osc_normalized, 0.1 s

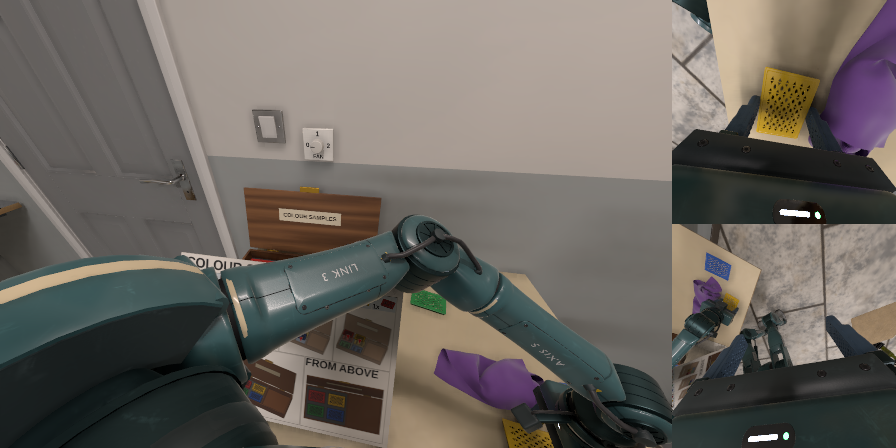R 332 -401 415, 0 0 -100, -34 -94 0, 110. L 408 -140 15, 0 0 -100, 92 40 0, 64. Base. Head 40 33. Camera 97 57 548, 64 54 -55, 64 -77 0

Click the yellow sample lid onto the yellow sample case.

[0.000, 0.000, 0.000, 0.000, 0.000, 0.000, -1.00, 0.000, 0.000, 0.034, 0.000, 0.000, 0.000, -0.02, 0.000, 0.000, 0.000, 0.000, 0.000]
